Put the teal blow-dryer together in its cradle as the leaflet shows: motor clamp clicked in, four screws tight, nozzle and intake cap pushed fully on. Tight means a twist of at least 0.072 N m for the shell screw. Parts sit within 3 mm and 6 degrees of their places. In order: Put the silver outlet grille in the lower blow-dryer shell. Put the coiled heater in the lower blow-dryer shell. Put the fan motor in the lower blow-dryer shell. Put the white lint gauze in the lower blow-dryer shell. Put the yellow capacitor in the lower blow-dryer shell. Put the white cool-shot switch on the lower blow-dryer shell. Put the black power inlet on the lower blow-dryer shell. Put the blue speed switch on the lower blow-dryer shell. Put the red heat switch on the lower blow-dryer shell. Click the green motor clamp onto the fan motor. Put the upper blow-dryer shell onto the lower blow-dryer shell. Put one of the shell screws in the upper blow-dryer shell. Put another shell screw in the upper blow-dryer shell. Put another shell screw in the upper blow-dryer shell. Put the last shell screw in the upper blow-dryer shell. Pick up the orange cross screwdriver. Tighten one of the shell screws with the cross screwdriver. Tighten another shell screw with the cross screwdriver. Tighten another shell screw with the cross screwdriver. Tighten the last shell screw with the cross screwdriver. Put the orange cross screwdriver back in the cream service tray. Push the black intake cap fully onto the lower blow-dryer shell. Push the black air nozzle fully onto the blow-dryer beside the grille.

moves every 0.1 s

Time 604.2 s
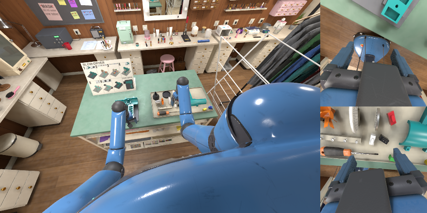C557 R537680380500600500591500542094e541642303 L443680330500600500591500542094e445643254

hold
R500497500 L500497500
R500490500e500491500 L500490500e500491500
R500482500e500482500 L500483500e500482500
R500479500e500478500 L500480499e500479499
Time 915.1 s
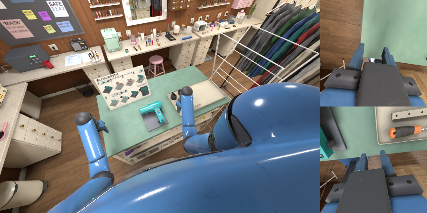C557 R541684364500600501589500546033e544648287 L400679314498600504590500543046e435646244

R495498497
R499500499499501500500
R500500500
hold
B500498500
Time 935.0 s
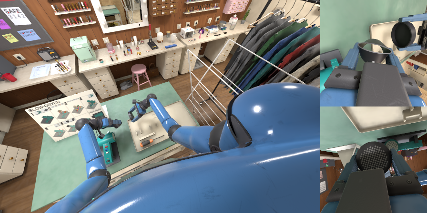C557 R440686349427560467542500409080e523640300 L417685335551577538580441514065e430645245

R495500500 L468496490478469489500
L469496489477469489500
L469496488477469489500
L468496489477469489500
L468496489477469488500
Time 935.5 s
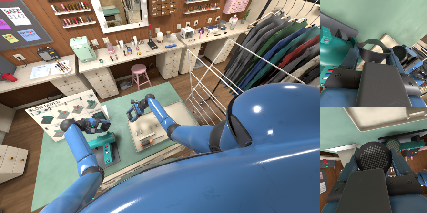C557 R439686349428560467542500409080e522640301 L398683328546582533538448577065e422642248

L468496489477469488500
L468496489478469489500
L469495489478469489500
L471495489478470489500
L476497490481475491500
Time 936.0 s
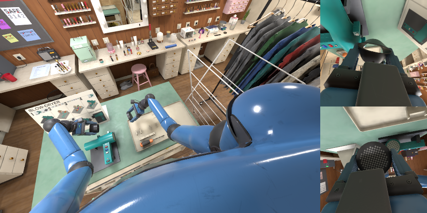C557 R439686349428561467542500409080e522640301 L381681322548584525475486596065e411636253

L481499493486481494500
L490500496493490497500
L497500499498497499500
hold
L501499500
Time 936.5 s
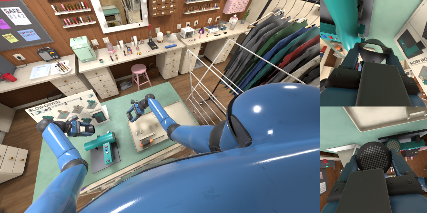C557 R439686349428561467542500409080e522640301 L376681320549584523458501591065e407633254

hold
B497504500
B492512499
R500499498 B488521499
B484528499
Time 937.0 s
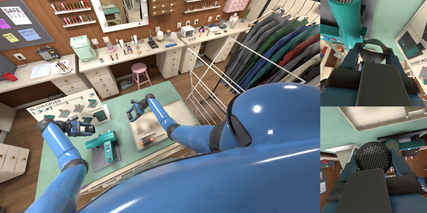C557 R438686348428560466542500409080e521640299 L375680319549584522458501591065e406633252

B480534499
B478537498
B478537498
B479535498
R501500502500500500500 B481531498
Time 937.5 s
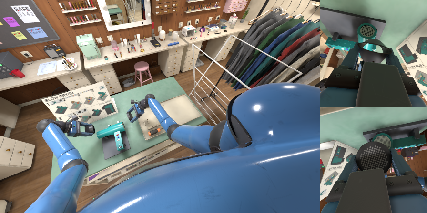C556 R439686350428561467542500409080e523640302 L376681321549584523458500591065e408634255

B485525499
B489518499
B494510499
hold
hold
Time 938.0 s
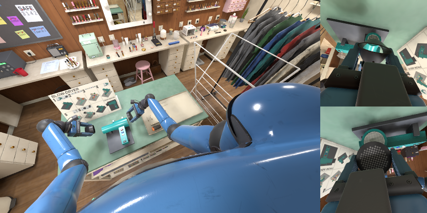C556 R439686350428561467542500409080e523640302 L376681321550584523458500591065e408634255

hold
R501500500
hold
hold
hold
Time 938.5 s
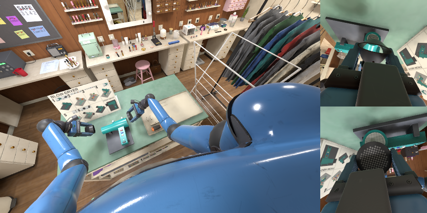C557 R439686349428561467542500409080e522640301 L376680320549584523458500591065e407634254

hold
hold
hold
R496511498 L502508500
R492521495 L503518500
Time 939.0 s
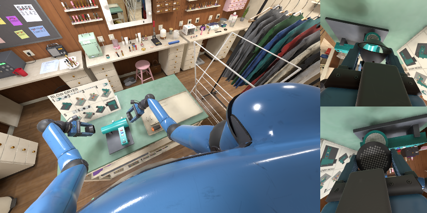C557 R438688349428561466542500409080e521640301 L376682320549584523458500591065e407634254

R493525495 L504526501
R496523498 L505529502
R499514499 L505526502
L505521501
R501500500 L503511500
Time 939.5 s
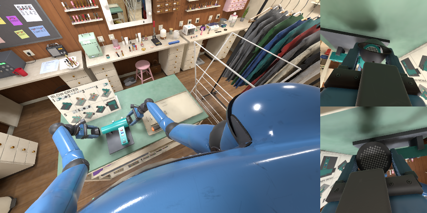C557 R436697347428561467542500409080e520638302 L379696321550584522458500591065e408634254

hold
hold
hold
hold
R500500500
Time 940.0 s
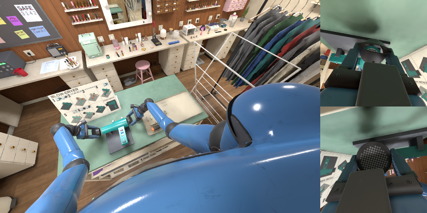C557 R436697348428561467542500409080e520638303 L379697321549584523458500591065e408634254

R500500499 L502499501
R500499497500501501500 L504499502500501501500
R499499496 L505499502500502501500
R499500496500502500500 L505499502500502501500
R499499497 L504499502
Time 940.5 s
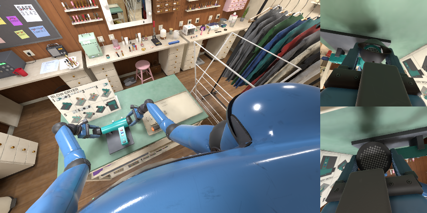C557 R436697346427560468540500408080e521640301 L381697322549585522460500592065e409634255

R497500497 L504499502
R496501497 L505499502
R496501498 L504501502
R498502499 L502502501
R498502499500500501500 L502502501
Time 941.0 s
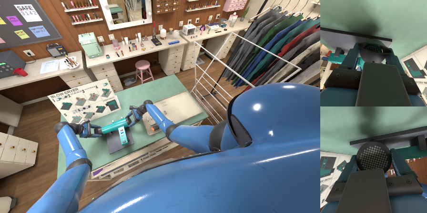C557 R434698345427560468540500408080e520640300 L383697323549585521460500592065e410635255

R498501499 L502501501500501499500
R498501499499500501500 L503501501
R498501499 L503501501501500499500
R498501499499500503500 L502501501502499496500
R497501499497500508500 L501502501503499492500
